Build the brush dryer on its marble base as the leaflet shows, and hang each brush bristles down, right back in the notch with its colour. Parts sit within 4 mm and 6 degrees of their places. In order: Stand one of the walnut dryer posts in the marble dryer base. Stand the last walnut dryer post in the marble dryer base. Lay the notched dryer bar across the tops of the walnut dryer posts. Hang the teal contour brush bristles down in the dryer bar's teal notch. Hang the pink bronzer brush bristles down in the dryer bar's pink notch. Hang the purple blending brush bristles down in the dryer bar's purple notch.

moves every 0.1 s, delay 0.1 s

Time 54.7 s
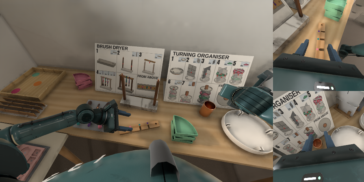C546 R604593337547558567582500443037e624573242 L493631324577562518517508402064e389585275 E510546

L507505496495497497500
hold
L501500500499500500500
hold
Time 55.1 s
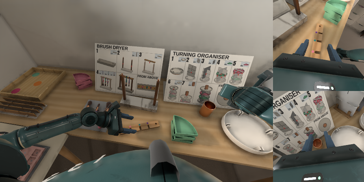C546 R604593337547558567582500443037e624573242 L495633323578560517521500402064e390586274 E510546

L500500500
L500502500
L500508501
L502514502500499500500
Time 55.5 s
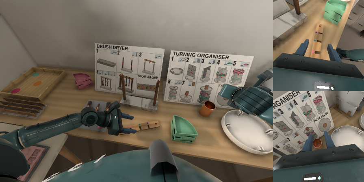C546 R604593337547558567582500443037e624573242 L495633323578560516521500402064e390587274 E510546

L504515502
L505513501
L505513501
L505513501
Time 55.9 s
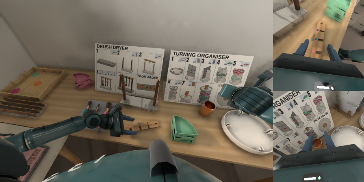C546 R604593337547558567582500443037e624573242 L497640324578560517522500402064e394590274 E510546

L503508501
hold
hold
L501503500500500500460
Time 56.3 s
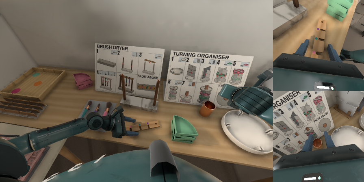C546 R604593337547557567582500443037e624573242 L498642324578560518522500402064e395591274 E510546

L501502500500500500460
L502502499499501500460
L501502500499501500460
L501502498499500500460
